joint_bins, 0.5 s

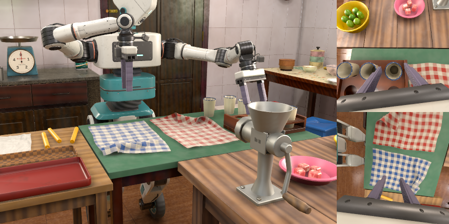R joints 107 31 -86 94 -74 102 -24, 451 -123 962, 0 0 -100, 100 0 0, 50. L joints 81 40 -65 64 65 -86 29, 667 362 872, 35 6 -93, 18 -98 0, 81. Torso joints 246. Base. Camera 1796 -519 1240, -89 38 -26, 39 92 1

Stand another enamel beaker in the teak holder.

128 128 128 128 128 128 128 100 126 182 135 193 154 104 139 161 128 128 128 128
